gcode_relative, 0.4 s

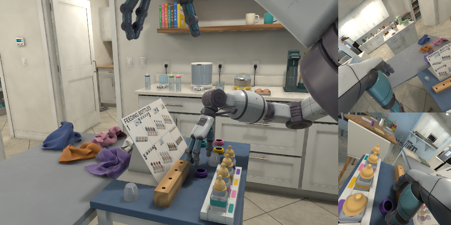R 695 -203 87, 0 0 -100, 42 91 0, 76, tips 21 9 153, 30 106 155, 6 106 155. L 715 213 568, 0 0 -100, -100 0 0, 119, tips 22 14 152, 30 -130 154, 6 -130 154. Base. Camera 529 785 535, 29 -93 -25, -96 -29 -2

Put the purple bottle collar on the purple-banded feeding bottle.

T1 G91 G1 X1.0 Y0.7 Z-32.9 A0.2 B0.0 C5.1 S76.0
